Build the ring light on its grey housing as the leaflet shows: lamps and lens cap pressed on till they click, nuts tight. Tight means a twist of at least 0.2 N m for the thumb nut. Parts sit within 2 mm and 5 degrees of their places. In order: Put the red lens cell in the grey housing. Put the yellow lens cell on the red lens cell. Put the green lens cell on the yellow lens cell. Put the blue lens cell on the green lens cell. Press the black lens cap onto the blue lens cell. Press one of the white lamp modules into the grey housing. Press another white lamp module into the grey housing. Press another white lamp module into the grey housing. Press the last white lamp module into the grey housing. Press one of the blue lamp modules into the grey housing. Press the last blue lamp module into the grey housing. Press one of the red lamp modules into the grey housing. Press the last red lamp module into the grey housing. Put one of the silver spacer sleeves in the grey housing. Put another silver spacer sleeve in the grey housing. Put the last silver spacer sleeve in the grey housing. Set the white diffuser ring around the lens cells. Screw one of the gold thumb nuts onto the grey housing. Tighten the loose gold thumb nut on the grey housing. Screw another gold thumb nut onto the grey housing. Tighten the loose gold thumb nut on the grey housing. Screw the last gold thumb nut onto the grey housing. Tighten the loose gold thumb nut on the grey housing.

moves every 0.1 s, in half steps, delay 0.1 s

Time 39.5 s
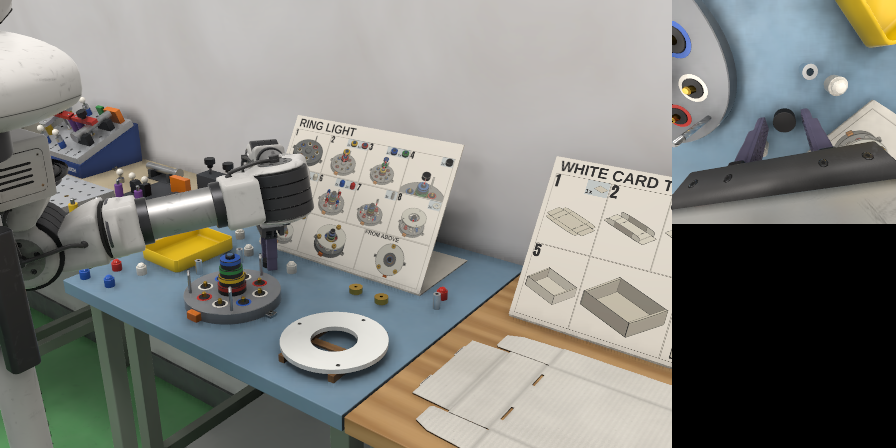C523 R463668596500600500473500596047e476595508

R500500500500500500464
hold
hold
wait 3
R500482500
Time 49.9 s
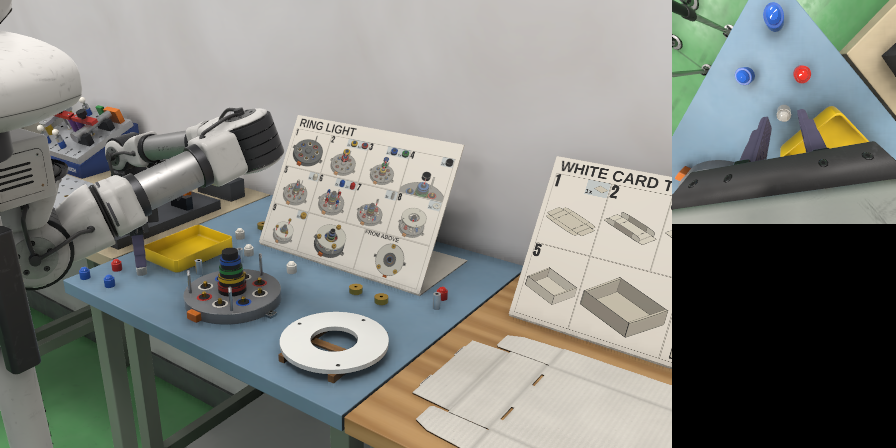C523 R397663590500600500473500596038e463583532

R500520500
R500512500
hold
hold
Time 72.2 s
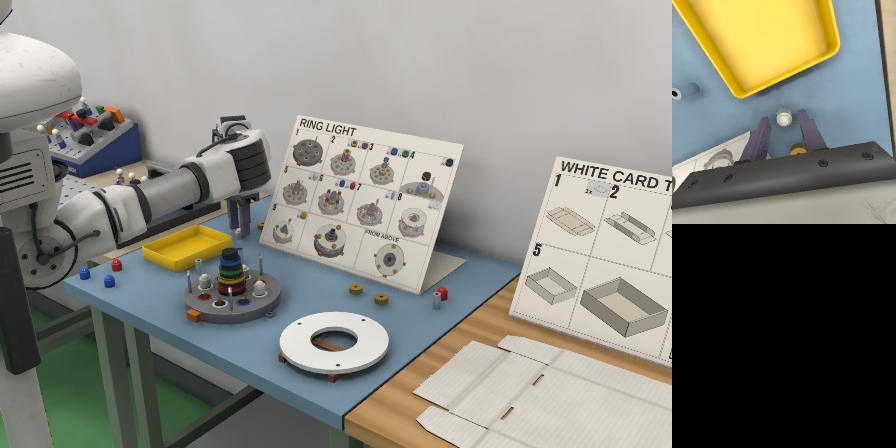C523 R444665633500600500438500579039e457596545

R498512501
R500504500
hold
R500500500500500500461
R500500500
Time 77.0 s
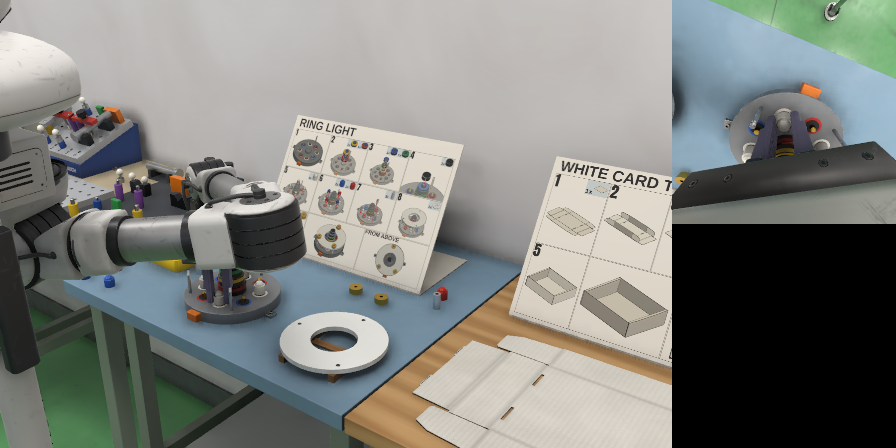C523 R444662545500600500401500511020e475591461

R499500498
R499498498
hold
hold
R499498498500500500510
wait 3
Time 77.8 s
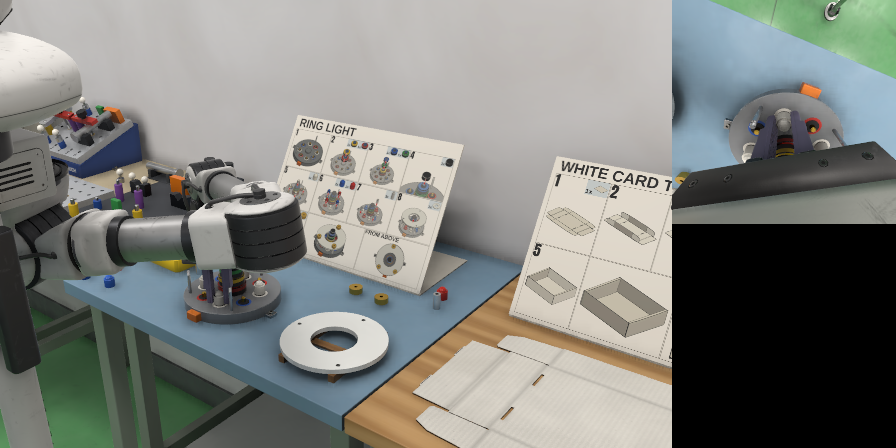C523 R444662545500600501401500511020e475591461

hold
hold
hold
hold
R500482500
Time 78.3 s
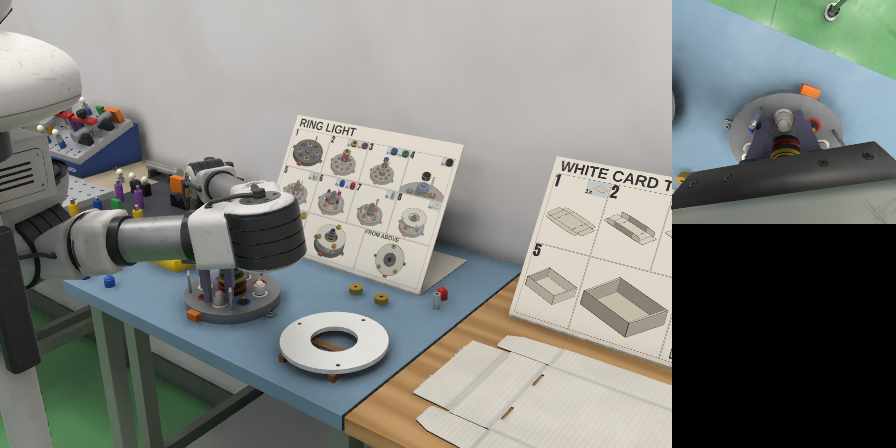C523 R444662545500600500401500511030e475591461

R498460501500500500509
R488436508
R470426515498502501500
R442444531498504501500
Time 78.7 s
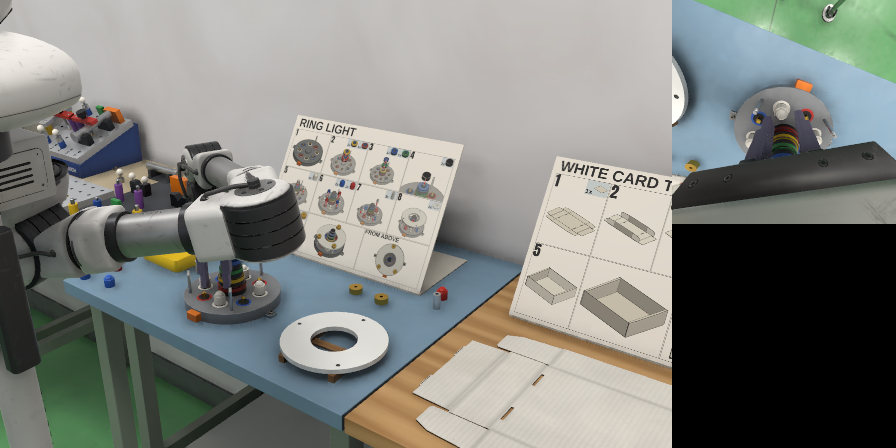C523 R442652546500600501401500512031e474587461

R420474545500504500500
R405500552500504500500
R402510552500504500500
R402514552500506500500
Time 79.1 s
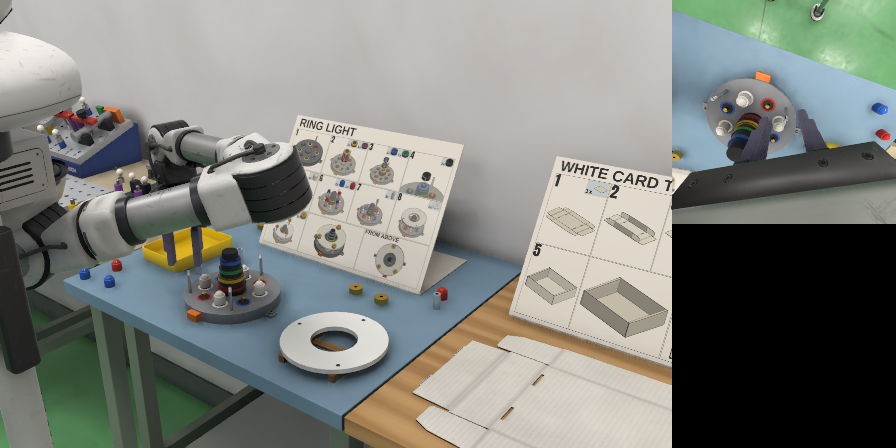C523 R425647555500600500401500515039e476581478

R404514554
R405514552501504502500
R404514554500504503500
R402514552500506503500
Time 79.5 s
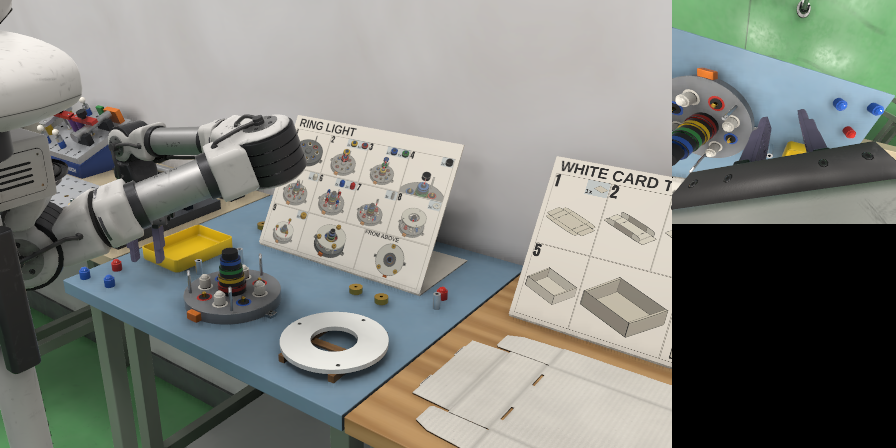C523 R405650566500600500402500518039e473578505

R402514552500506500500
R405514552
R405516552501504502500
R408520550501506502500
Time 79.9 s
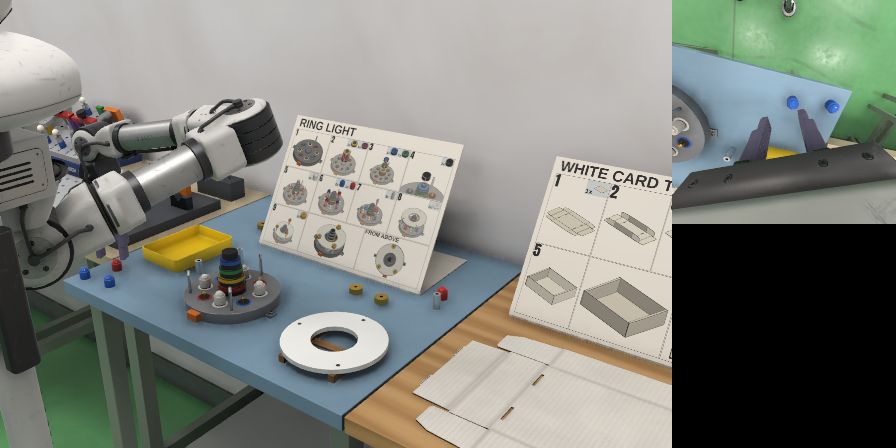C523 R385653578501600499402501521039e463578530

R416526546
R439530534
R466530519501502502500
R487520506
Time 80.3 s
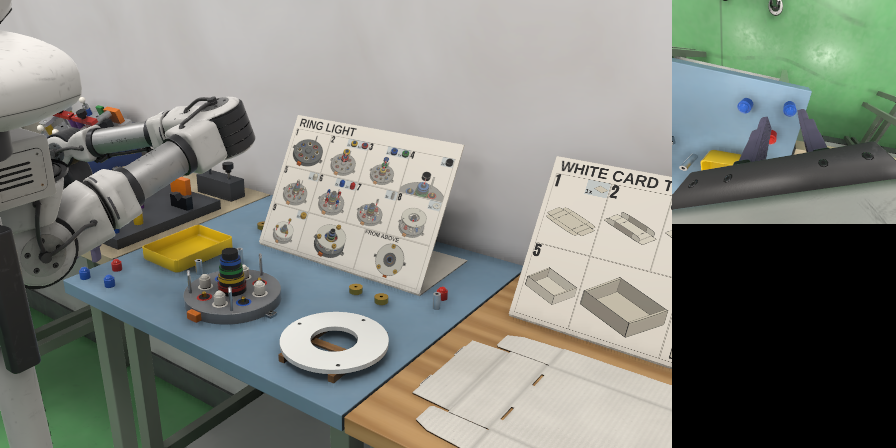C523 R370659586501600500403501524039e450581548

hold
hold
hold
R498512501
R496524501
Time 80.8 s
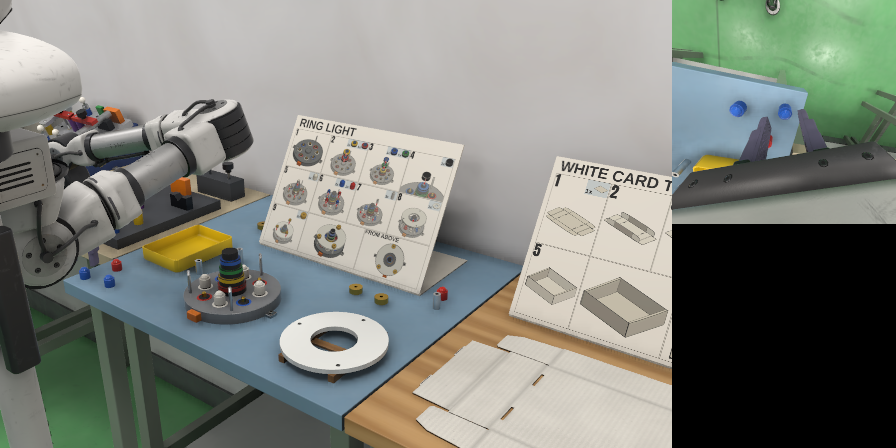C523 R369661586500600500403500525039e449582549

R494532500
R497530500
R500520500
R500510500
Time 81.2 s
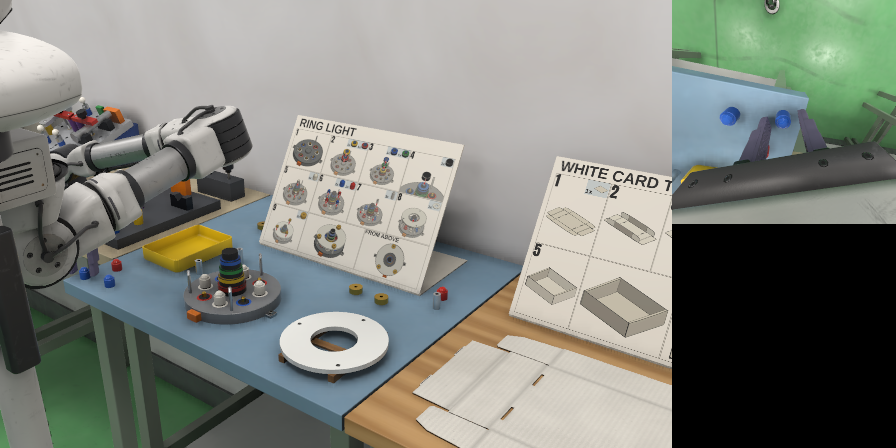C523 R368667586500600500403500525039e448585551

R500504500
hold
R500500500500500500461
hold
hold
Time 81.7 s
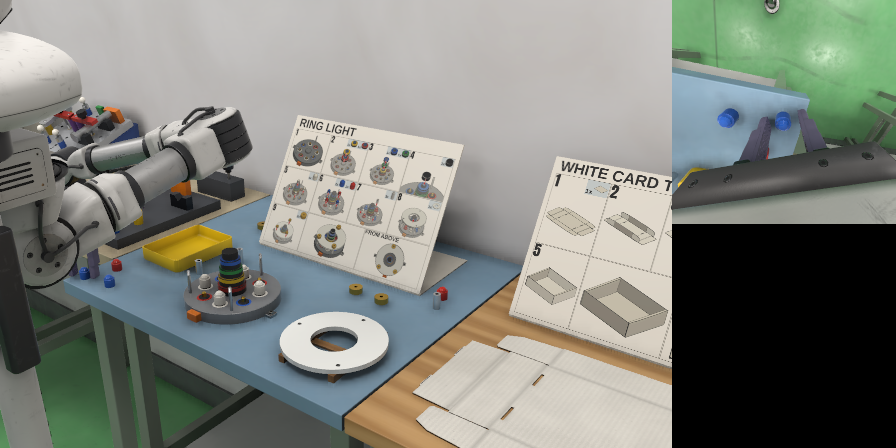C523 R368668586500600500403500525039e448586551

hold
hold
hold
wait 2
R507484499
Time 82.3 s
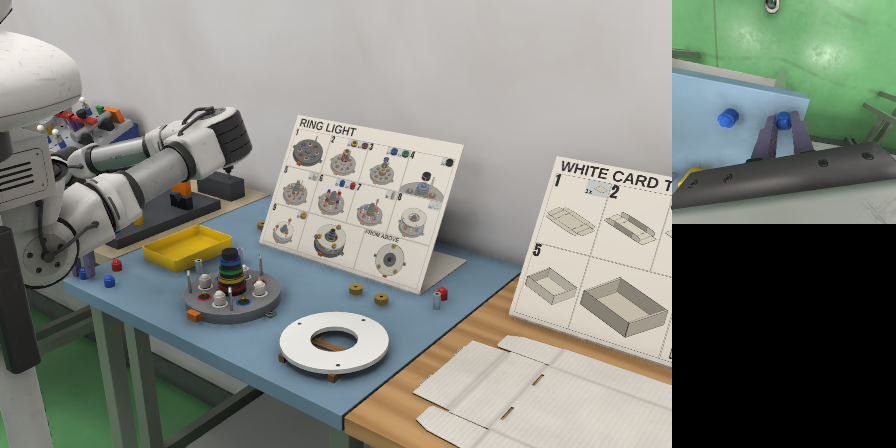C523 R368668586500600500403500525020e448586551

R520468496
R551462488
R582466482
R604474480
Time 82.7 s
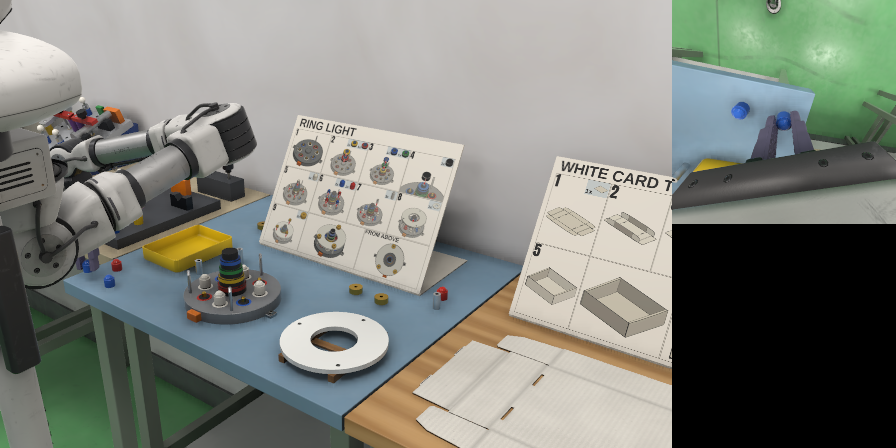C523 R373662585500600500403500525020e452583547

R610482477e563482404
R610486477
R610486477
R610486477
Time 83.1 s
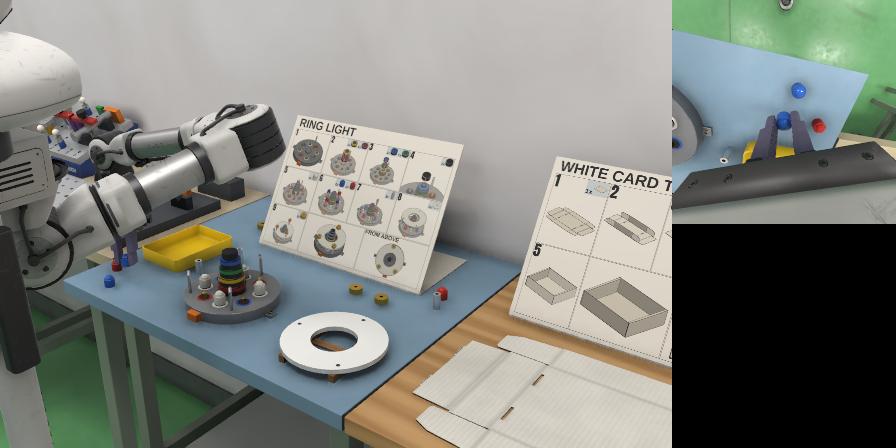C523 R395658581500600500403499525020e465580527

R612486478
R612486478
R611488479
R608494479
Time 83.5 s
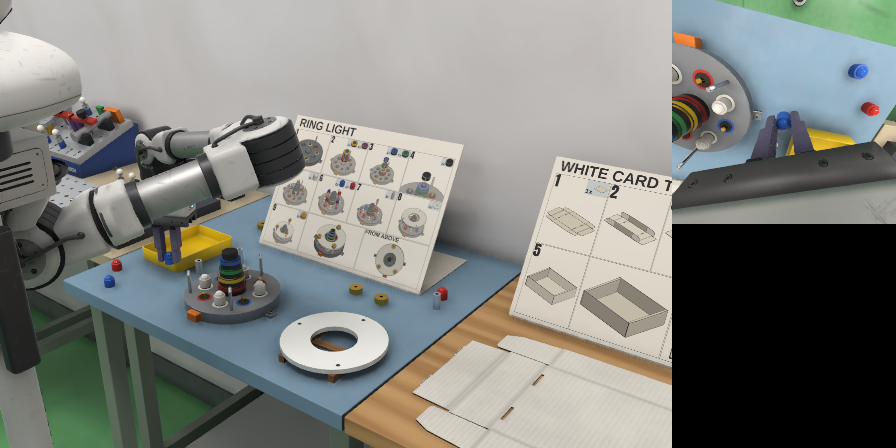C523 R419655576499600500403499525020e473580506

R601500479
R574512484
R543522492
R519518497
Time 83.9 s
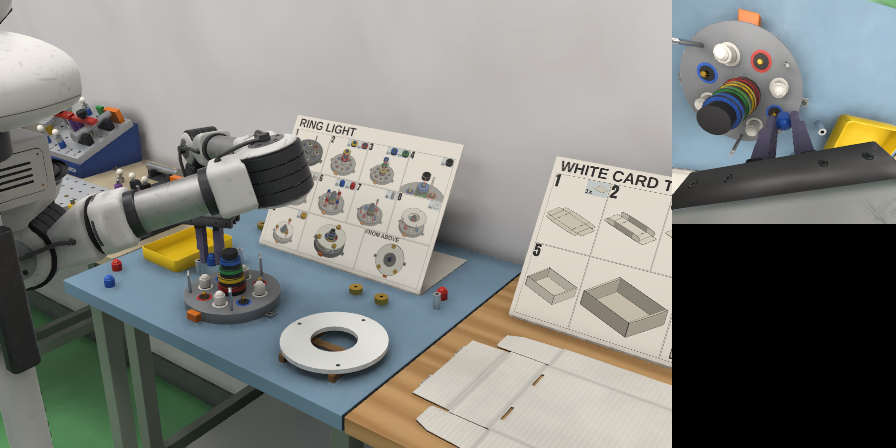C523 R438655571499600500403499525020e476582491

hold
R500500500
hold
hold
R501506502
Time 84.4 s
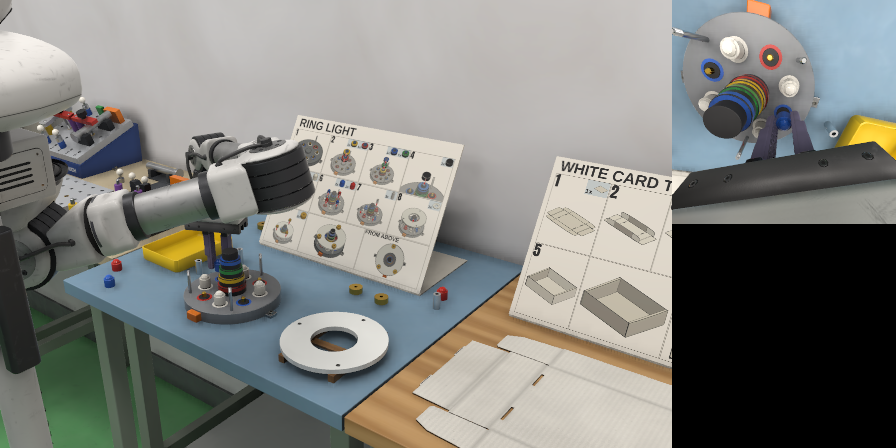C523 R441657571500600500403500525020e477583490

R503510500
R503514500
R503516500
R500518500
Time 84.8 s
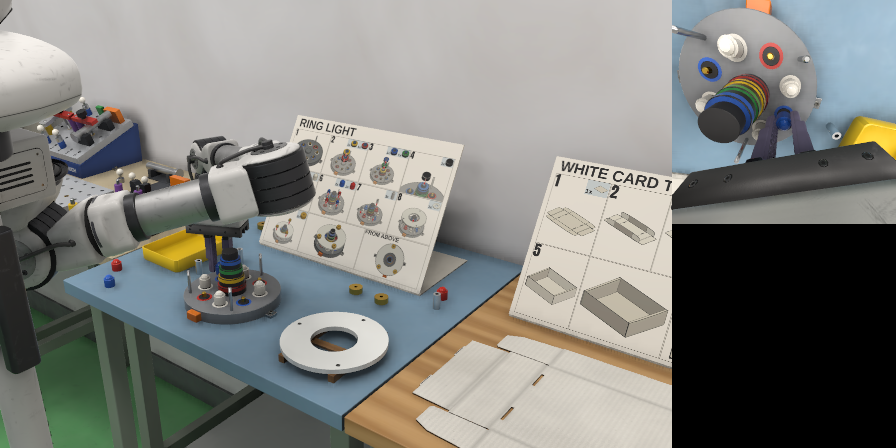C523 R441659571500600500403500525020e477584490

R500518500
R500518500
R500518500
R500516500
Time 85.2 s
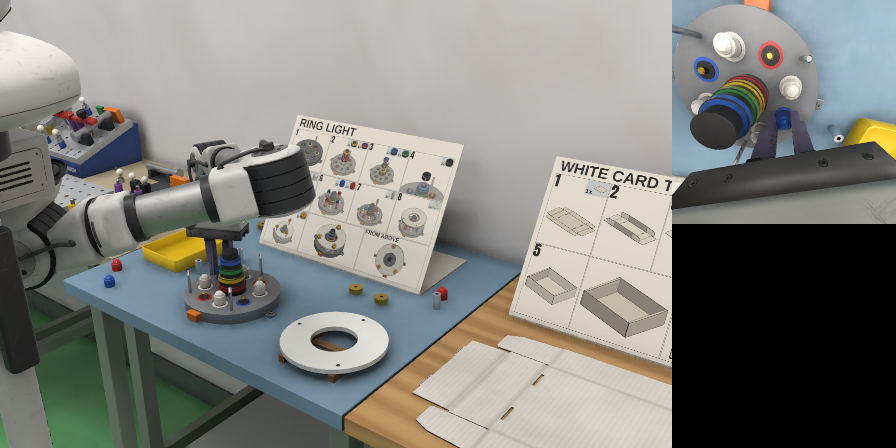C523 R442661571500600500403500525020e477585490

hold
hold
R500504500
R500498500
hold
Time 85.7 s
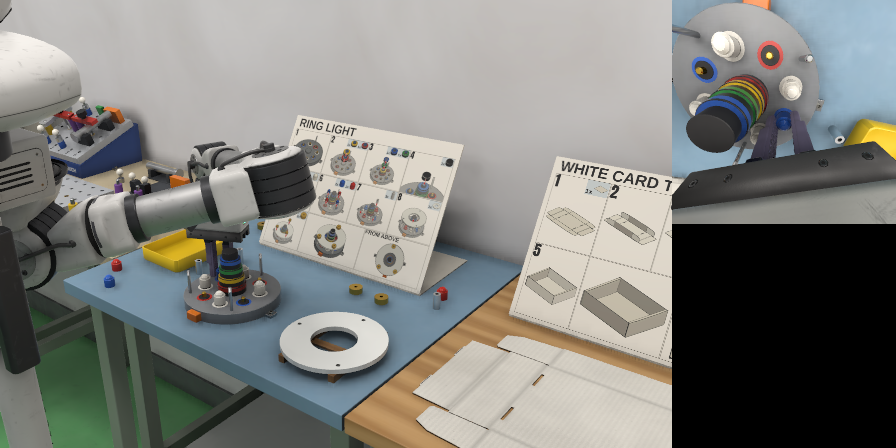C523 R442662571500600500403500525020e477585490

hold
R500498500500500500510
hold
hold
hold
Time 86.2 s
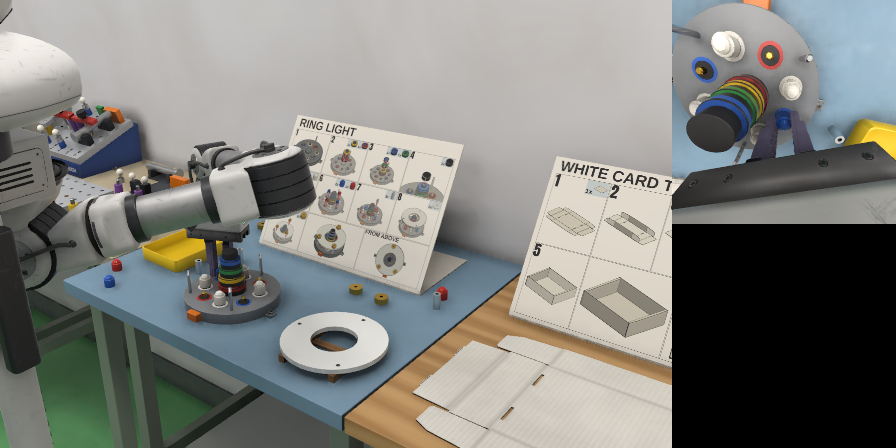C523 R442662571500600500403500525025e477585490

hold
R500500500
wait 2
R500480500
R494460500500500500509
R470444502
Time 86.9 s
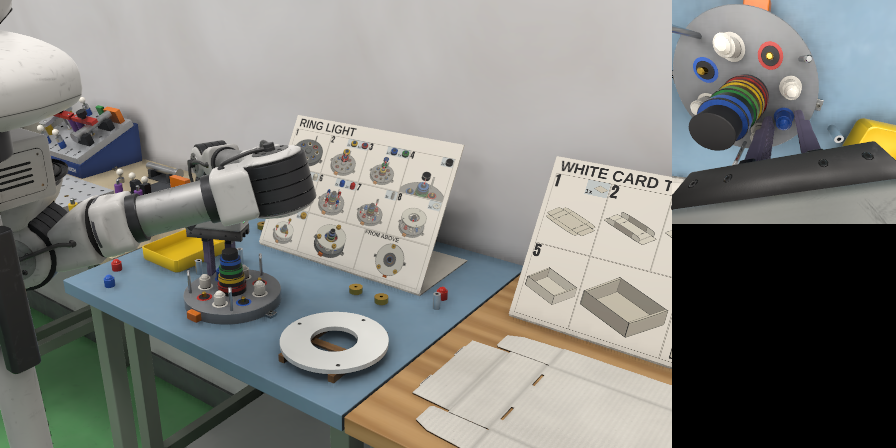C523 R441660571500600500403500525030e477584490

R440444504
R411466507
R396494510
R387512510
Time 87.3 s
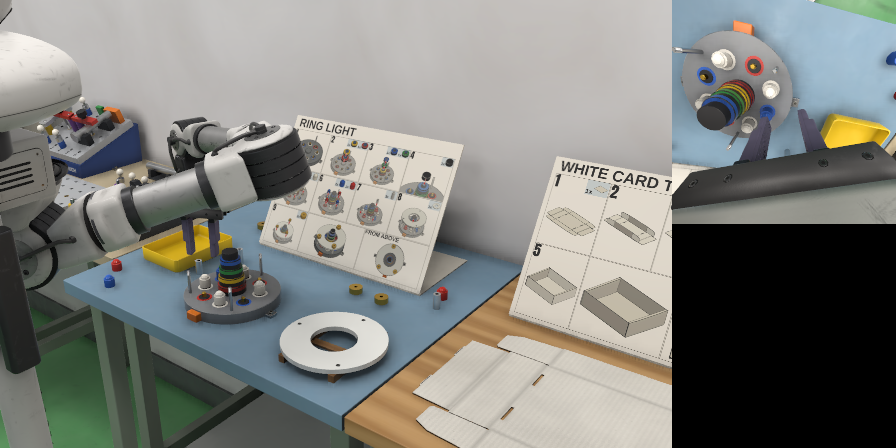C523 R430650572500600500403500525039e475578495

R386516511
R386516511e468488595
R387516510
R390520510
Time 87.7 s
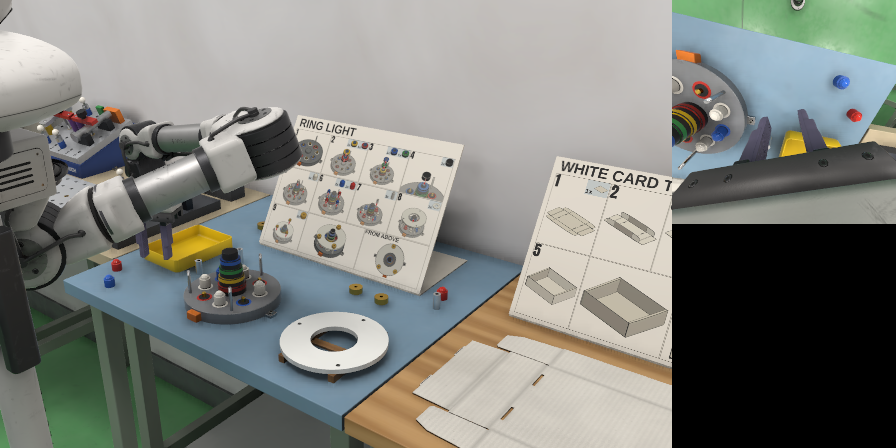C523 R407653575500600500403500525039e470576513

R400526509
R427532507
R457532505
R483520502
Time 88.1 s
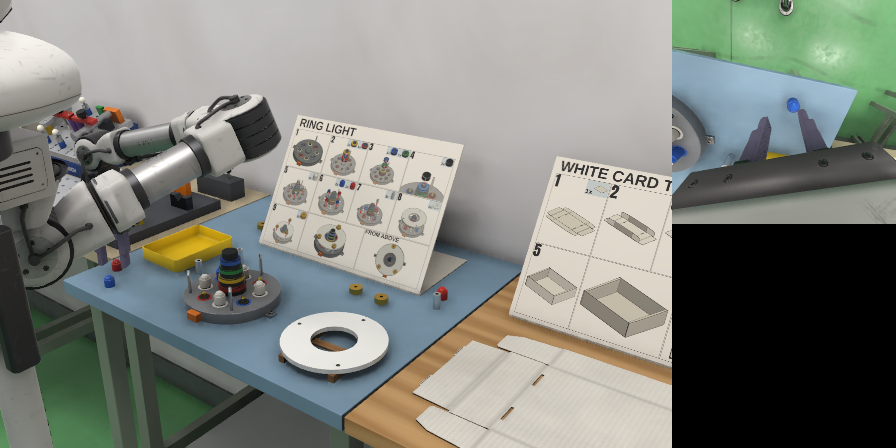C523 R387658577500600500403500525039e461577532

R494508500
hold
hold
R498512501
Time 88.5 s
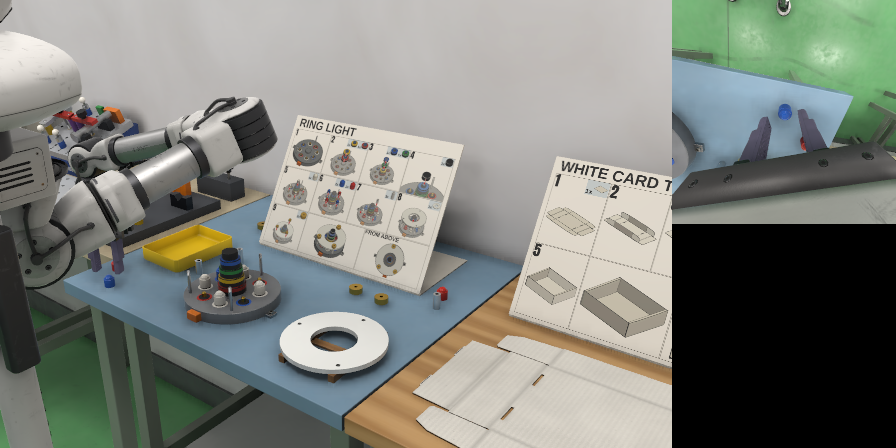C523 R384661577500600500403500525039e460578534

R498524501
R497530500
R497528500
R498520501
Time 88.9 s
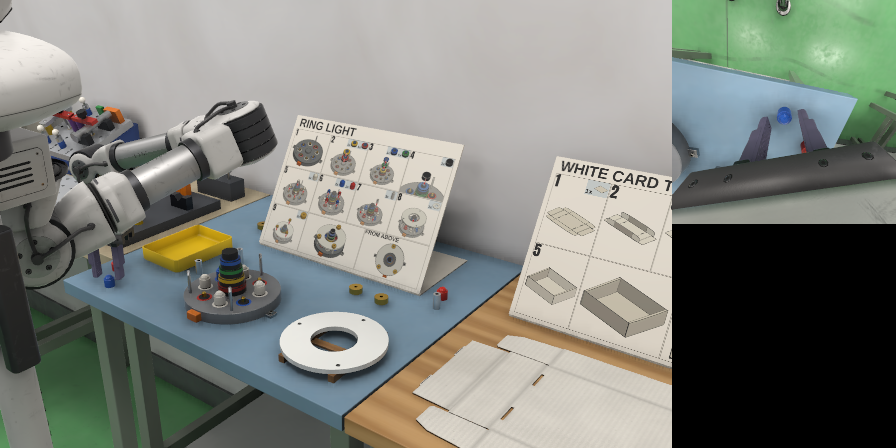C523 R384665577500600500403500525039e460580536

R500512500
hold
hold
hold
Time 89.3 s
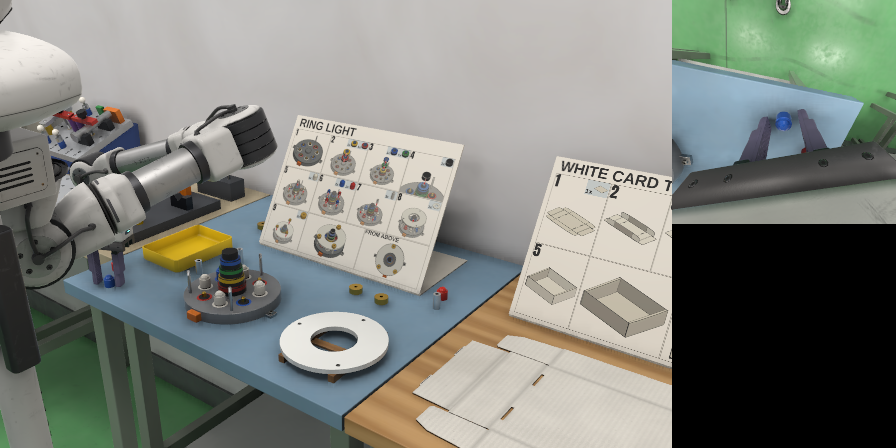C523 R384668577500600500403500525039e460582537

R500500500500500500461
hold
hold
hold
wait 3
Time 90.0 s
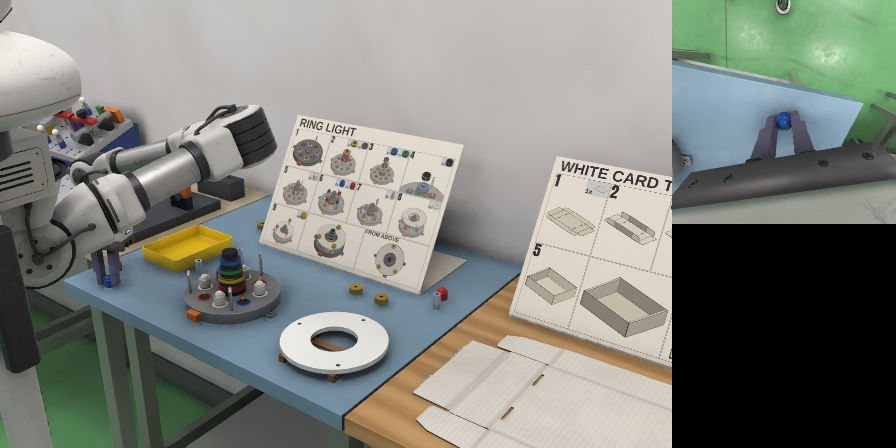C523 R384668577500600500403500525020e460582537

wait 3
R504480499
R510460494
R534446479
R561446461
